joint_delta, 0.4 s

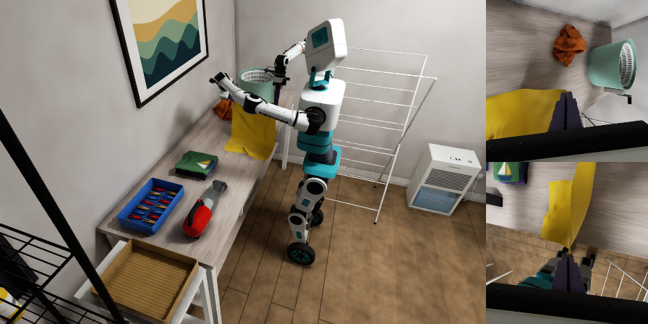R joints 135 44 -107 125 129 -69 71, 317 -82 269, 0 29 -96, 4 -96 -29, 2. L joints 103 8 -96 46 -46 72 35, 600 -66 263, 0 -63 -78, 1 -78 63, 2. Torso joints 402. Base. Camera -74 1512 1111, 28 -73 -62, -93 -36 0

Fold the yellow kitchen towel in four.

R499526474522463455493498 L477438497453491476502498
